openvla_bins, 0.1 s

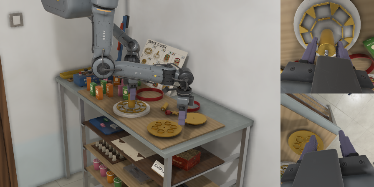R 195 118 1758, -1 92 38, -22 37 -90, 57. L -50 14 2167, 0 92 38, -25 -37 89, 49. Base. Camera 935, 1 -92 -38

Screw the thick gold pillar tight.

128 128 128 128 128 128 154 128 128 128 128 89 112 133 128 128 128
